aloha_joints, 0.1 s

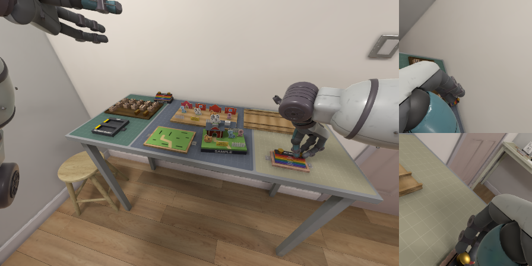R joints 131 52 -102 113 67 -110 135, 699 -315 46, -1 0 -100, 21 -98 0, 11, tips 13 43 152, 34 74 154, 8 74 153. L joints 88 48 -2 135 49 -105 133, 657 299 445, 76 -62 -21, -54 -77 33, 119, tips 21 14 152, 30 -130 154, 6 -130 154. Torso joints 327. Base. Camera 251 12 450, 78 11 -62, 14 -99 0
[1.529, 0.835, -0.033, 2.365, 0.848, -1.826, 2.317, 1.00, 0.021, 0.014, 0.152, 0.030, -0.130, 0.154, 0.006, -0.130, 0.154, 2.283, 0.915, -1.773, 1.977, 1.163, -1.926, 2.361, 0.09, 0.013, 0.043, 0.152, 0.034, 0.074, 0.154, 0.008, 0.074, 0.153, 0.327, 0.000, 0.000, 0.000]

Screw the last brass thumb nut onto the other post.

[1.515, 0.835, -0.032, 2.369, 0.843, -1.820, 2.317, 1.00, 0.021, 0.013, 0.152, 0.030, -0.130, 0.154, 0.006, -0.130, 0.154, 2.291, 0.889, -1.799, 1.944, 1.209, -1.947, 2.450, 0.00, 0.023, 0.059, 0.147, 0.032, 0.066, 0.151, 0.008, 0.067, 0.151, 0.332, 0.000, 0.000, 0.000]
